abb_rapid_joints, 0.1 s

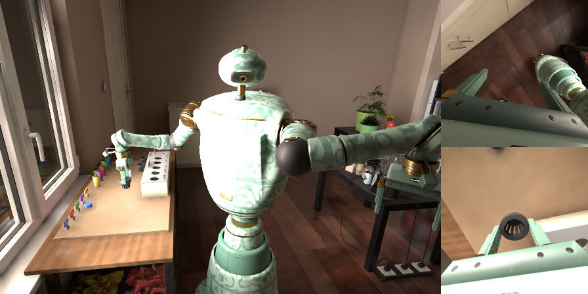R joints -25 42 46 113 103 -133 80, 238 -559 157, 1 -1 -100, -71 -71 0, 57. L joints 103 13 73 113 33 127 7, 212 580 393, 0 0 -100, 0 -100 0, 110. Torso joints 323. Base. Camera 951 556 772, -76 -56 -33, -60 80 1
T_ROB_R: MoveAbsJ [-24.7,42.0,46.1,112.7,103.0,-133.3,80.0], vmax, fine, tool0;
T_ROB_R: g_MoveTo 57.1;
T_ROB_L: MoveAbsJ [103.5,13.2,73.2,112.6,33.5,127.1,7.0], vmax, fine, tool0;
T_ROB_L: g_MoveTo 110.0;
Set_torso [322.8];
Set_base [0.0,0.0,0.0];

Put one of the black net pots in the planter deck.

T_ROB_R: MoveAbsJ [-33.1,36.3,54.4,119.3,106.2,-135.0,78.5], vmax, fine, tool0;
T_ROB_R: g_MoveTo 53.3;
T_ROB_L: MoveAbsJ [103.7,13.3,73.1,112.6,33.2,127.1,7.0], vmax, fine, tool0;
Set_torso [321.3];
